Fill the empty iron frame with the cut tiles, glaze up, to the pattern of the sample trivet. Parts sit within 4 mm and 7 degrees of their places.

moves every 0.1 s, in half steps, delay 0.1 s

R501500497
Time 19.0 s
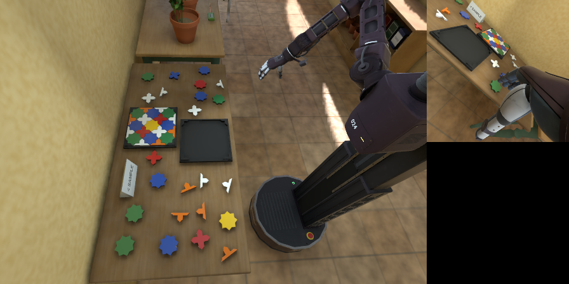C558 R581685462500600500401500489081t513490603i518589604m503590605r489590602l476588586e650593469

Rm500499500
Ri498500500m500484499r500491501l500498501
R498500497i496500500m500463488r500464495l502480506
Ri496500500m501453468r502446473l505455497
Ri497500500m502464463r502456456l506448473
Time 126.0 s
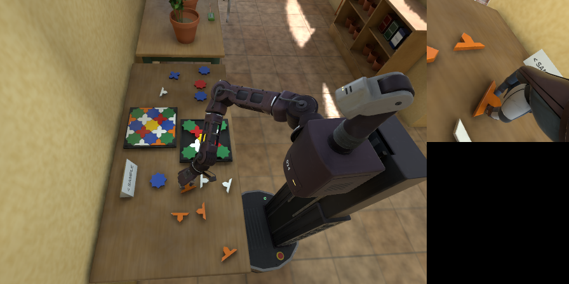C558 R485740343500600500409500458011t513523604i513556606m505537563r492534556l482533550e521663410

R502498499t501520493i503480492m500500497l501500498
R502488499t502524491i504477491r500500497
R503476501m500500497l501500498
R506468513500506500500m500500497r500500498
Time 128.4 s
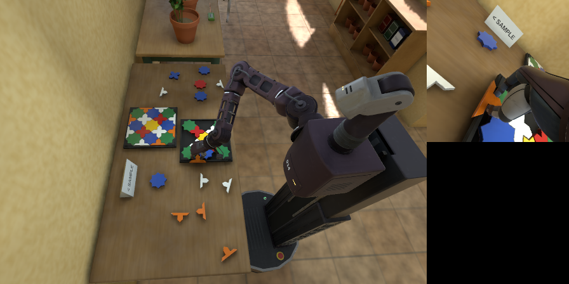C558 R495735376500600500400500495009t513525604i513554605m506538552r491536547l482535543e540656431

hold
R499498503
R500500507500498500500
R500500512
R502500513t501518494
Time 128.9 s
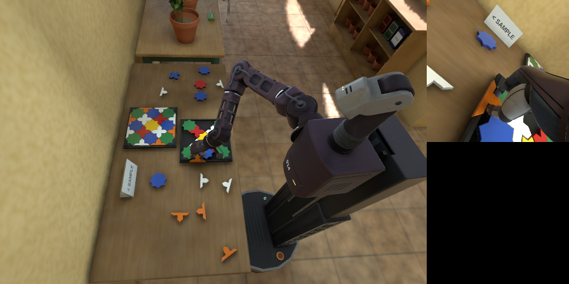C558 R495735377500600500400500494009t513525604i513554605m506538552r491536547l482535543e542655432

R500500514
R500500514
R501500509t502516495i503483494
R501502504t501512496i502488496
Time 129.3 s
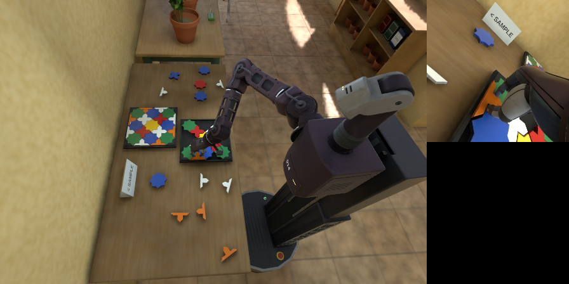C558 R495735380500600500400500494009t513524604i513554605m506538552r491536547l482535543e543655433

R500502500t501504499i501496499
Rt500499500i500501500
Rt500497500i500503500
Rt500496500i500505500
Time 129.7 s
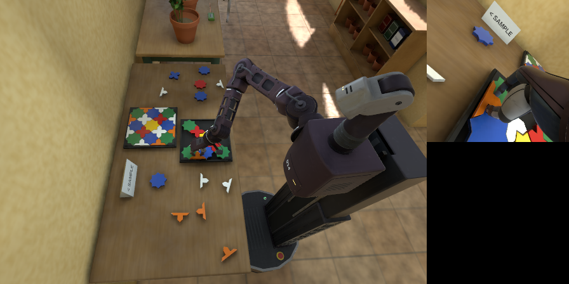C558 R495735381500600500400500494011t513523604i513555605m506538552r491536547l482535543e544655434

hold
hold
hold
Ri500501500
hold
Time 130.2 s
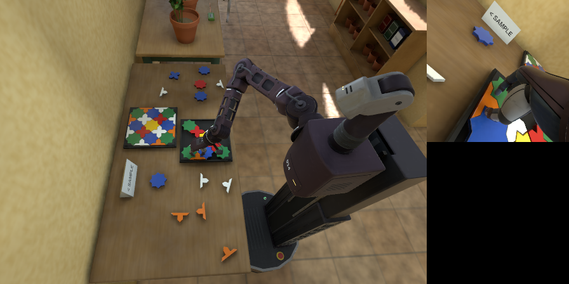C558 R495735381500600500400500494017t513519604i512559605m506538552r491536547l482535543e544655434

Ri499501500
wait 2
R489490490500502500500t500488500i500515500m500499504r500499503l501498502
R475482480500506500500t500479501i501527499m500498506l501498503
R451486465500510500500t500480500i501521499m500499507r500498506l500499504
R429494451500514500500i501509500m500500505l500499503e435514452
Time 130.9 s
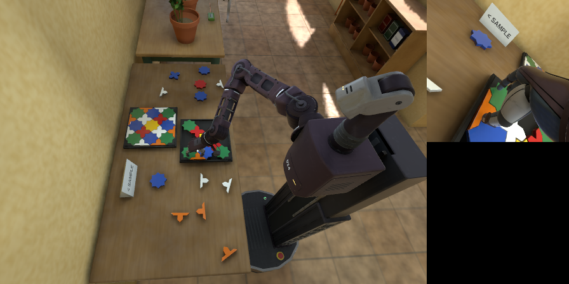C558 R489733377500600500400500498044t513502605i513582605m506536558r491535550l482533546e539655430

R415498439500516500500i500499500m500500504r500500503e422514436
R409498433501518502500r500500502l500500501e423516426
R409498433501518502500l501500501e429516420
R409500433500518500500r500500502l501500501e436518413
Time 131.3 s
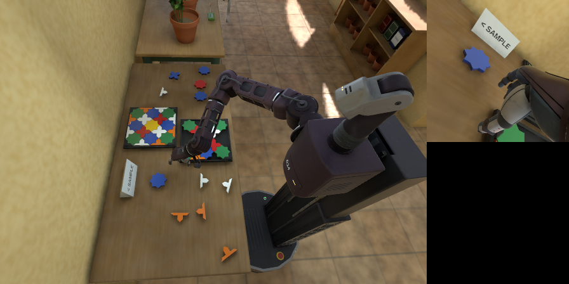C558 R470733363500600500401500512049t513497604i513581605m506536562r491534554l482533548e522659414

R415504439500518500500l501500501e444516410
R423512445501516502500l500500501
R445516460501510502500l500500501
R470514476499506503500l500500501
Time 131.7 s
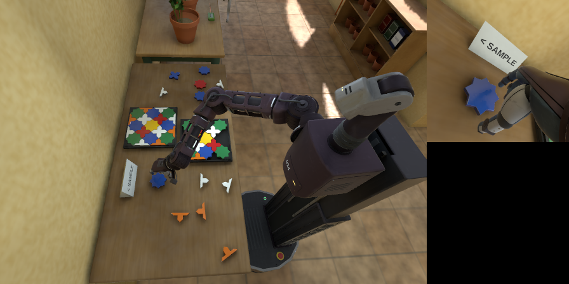C558 R454735352501600500402501522049t513497604i513581605m506536562r491534555l482533549e514662399

R488508489m500500501
hold
hold
hold
hold
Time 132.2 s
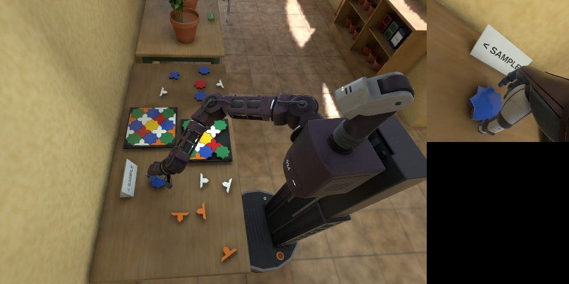C558 R452737350500600500403500524049t513497604i513581605m506536563r491534555l482533550e512664394

hold
R503498501
hold
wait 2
R502510499
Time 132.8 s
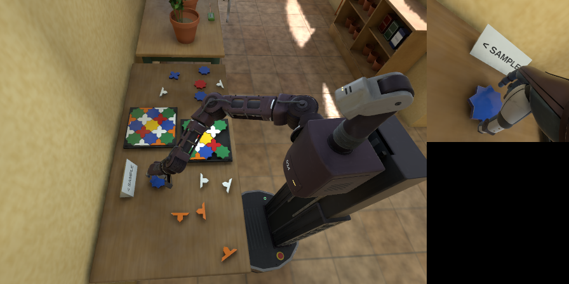C558 R452737350500600500403500524049t513497604i513581605m506536563r491534555l482533550e512664394

R503518498t500507500i500493500
R503518498
R502514499i500494500
Rt500503501i500496501
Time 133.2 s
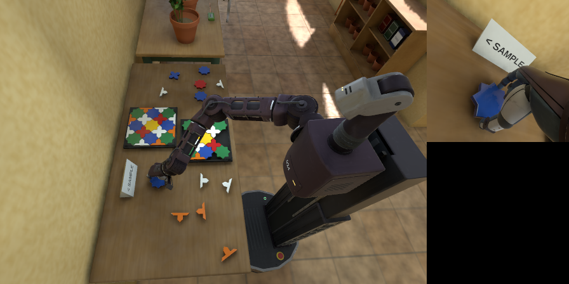C558 R452740350500600500403500524040t513503604i513575605m506536563r491534555l482533550e513666393

Rt500512500i501488500m500500498r500500499l500500499
Rt501522499i502478499m500500497r500500497l501500498
Rt501529496i502471495
R502498499m500500497l501501498
R502488499t501528496i502472495m500500497r500500498l501500498
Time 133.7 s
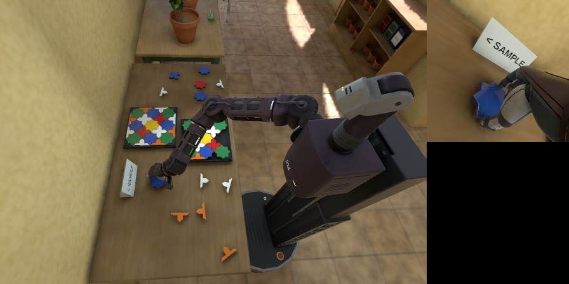C558 R452741350500600500403500524037t513505605i512573605m506536560r491534553l482533548e513666393

R503476501t502525496i503474496r500500498l500500498
R507466510t502522497i503478497m500500497r500500498l500500498
R514462522500502500500t501519498i502480498r500500498l500500498
R526468547502504499500t500515499i500485499m500500497r500500498e515472552
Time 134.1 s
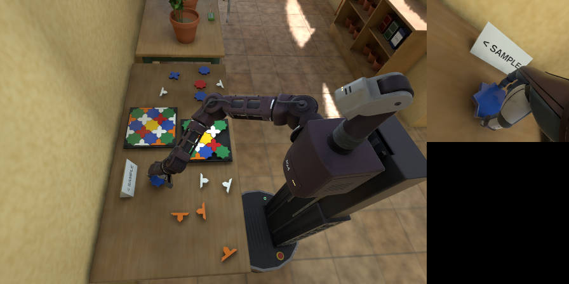C558 R453735352500600500403500524037t513505604i513573605m506536556r492534551l482533545e513663398

R536476570502504499500t500511500i500489500r500501498l500501498e527472566
R543486584500504500500t500508500i500492500m500501498r500501498e540480576
R547494591500504500500t500506500i501494500e551486579
R549500593499506498500t500509500i501492500m500501500r500501500l500501500e555486574
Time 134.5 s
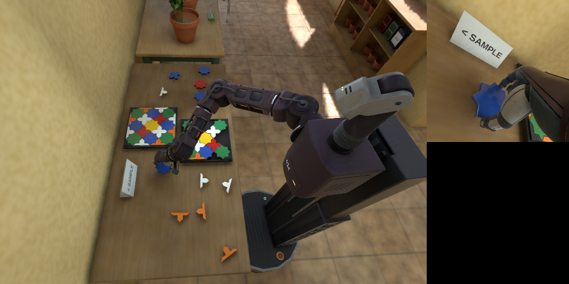C558 R460731368500600500404500527038t513504604i512573605m506537554r492535548l482534543e521658413

R547500594500506500500t500514500i501487500e555482567
R549498593500504500500t501518499i501483499r500501500
R549498593502504499500i501482498r500501499
R545502588502506499500t501522498i501478497m500500499
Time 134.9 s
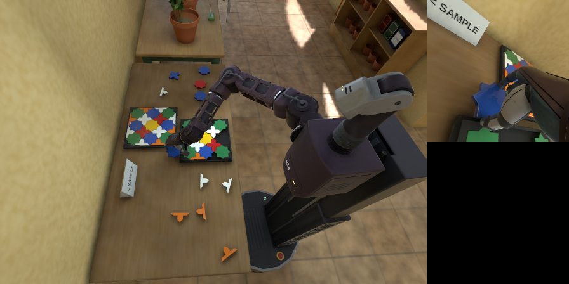C558 R470731389500600500405500531038t513505605i513573606m506537554r492536548l482535543e535654428

R538506576l500500499
R528506554500502500500t501519498i502481498
R519506533500502500500t501516499i502484499
R516510513t501514499i502487499r500500499
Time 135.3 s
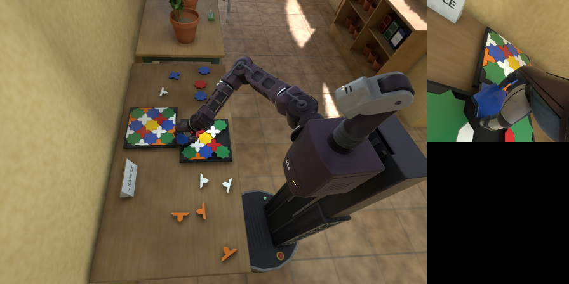C558 R477733404500600500406500533038t513505604i512572605m506537553r492536547l482535543e543652434

R515510505t501512500i501489500
R509506499t500511500i500490500
Rt500509500i500491500
Rt500511500i500488500
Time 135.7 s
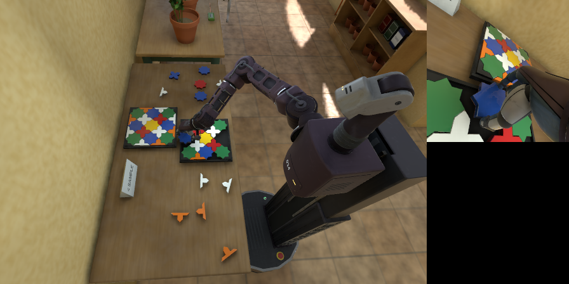C558 R480735405500600500406500534038t513504604i513573605m506537553r492536547l482535542e544653434

Rt501517499i501483499
R501498497t501520499i502481498
Rt501522498i502479497
R501498497
R499498496t501519498i501481498
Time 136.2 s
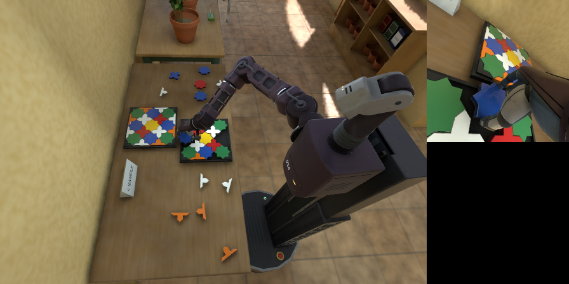C558 R479735405500600500406500534038t513505605i513572605m506537553r492536547l482535542e544653434

Rt501516499i501485499
Rt500513500i500488500
Rt500510500i500491500
Rt500509500i500492500
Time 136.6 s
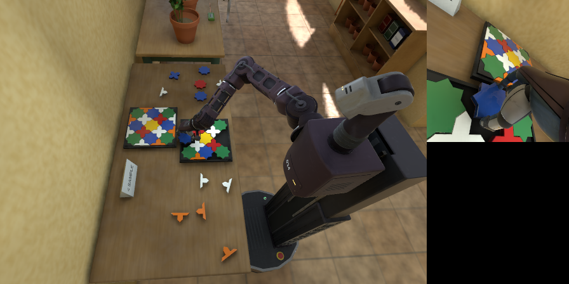C558 R479735405500600500406500534038t513504605i512573605m506537553r492536547l482535542e544653434

R503498501t500513499i501487499
R506500501t501520498i502480498r500500501
R510500501500498500500t501522498i502479498
R513500498t501518499i502482499
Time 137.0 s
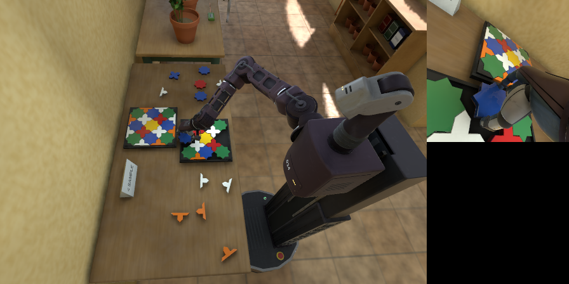C558 R480735405500600500406500533038t513505604i512573605m506537553r492536547l482535542e545653435

R518500498t500514499i501486499r500500499
R519498500t500512500i501489500
R516498499t500511500
R509502499t500510500i500490500
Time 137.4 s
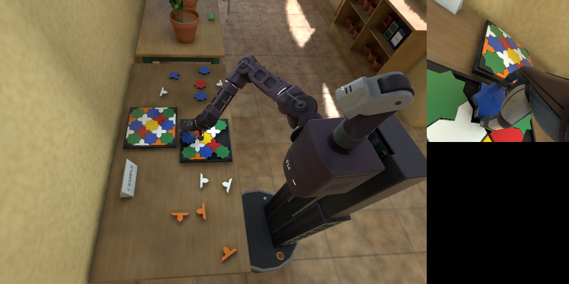C558 R483735406500600500406500533038t513504604i513573605m506537553r492536547l482535542e547652436

R503502498t500505500i500495500
Rt500501500i500499500
Rt500498500i500502500
Rt500496500i500504500
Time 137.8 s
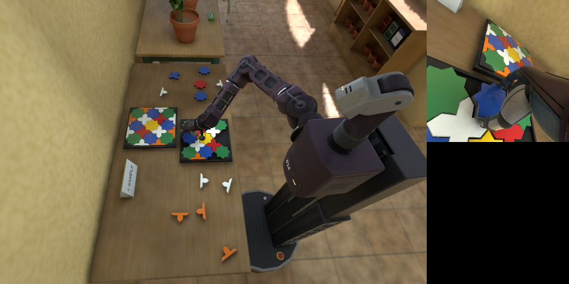C558 R484735405500600500406500533040t513503604i512574605m506537553r492536547l482535542e547652436

Rt500495500i500505500m500499502r500500501l500500501
R502500499m500500505r500499503l500499502
Rt500499500m500499506r500497504l501498505
Rm500499506r500498505l501499503
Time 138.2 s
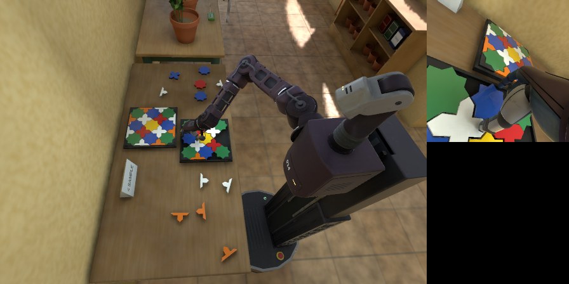C558 R484735406500600500406500533047t513498604i512579605m506537557r492535549l482534545e547652436

Rm500500505r500500504l500500502
Rr500500503l500500501
Rl500500501
Rr500500502l500500501
Rl500500501
